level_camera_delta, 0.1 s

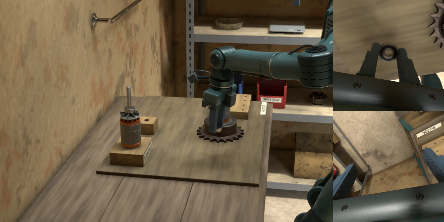R 472 385 1991, 0 100 0, -45 0 -89, 110. L 128 644 1467, -9 99 6, 58 0 81, 30. Base. Camera 1579, -1 38 93, 100 2 0

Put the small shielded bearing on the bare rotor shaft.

L505458532500500500470
